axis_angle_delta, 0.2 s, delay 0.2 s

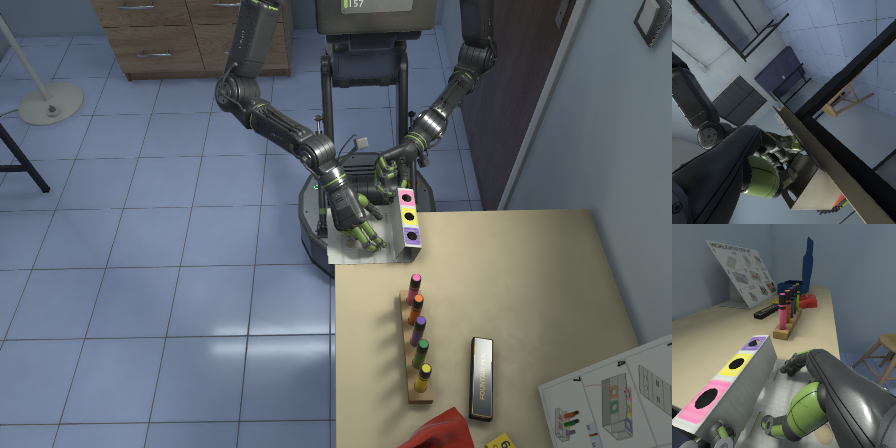R 512 -21 16, 7 60 -79, 100 -2 8, 68, tips 20 9 125, 24 91 126, 8 94 125, -10 40 65, -21 39 59. L 438 22 45, 100 -1 0, 1 99 14, 0, tips 21 -41 124, 23 -54 125, 6 -48 122, -10 -43 55, -22 -42 50. Base. Camera 1172 -109 967, -58 0 -81, 3 100 -3

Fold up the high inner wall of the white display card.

right position: -0.4 0.0 -1.2; rotation: -0.58 0.81 -0.05 1.2; gripper: 7.3; thumb: -0.5 -0.7 -0.1; index: 0.0 -0.1 0.0; middle: -0.2 -0.3 0.1; ring: 0.0 0.0 0.0; little: 0.0 0.0 0.0
left position: 0.1 0.0 0.1; rotation: 1.00 0.03 0.07 6.4; gripper: 0.1; thumb: -0.5 -2.4 -1.2; index: -0.3 1.6 -0.7; middle: 0.0 0.5 -0.3; ring: 0.0 0.0 0.0; little: 0.0 0.0 0.0
base: 0.0 0.0 0.0
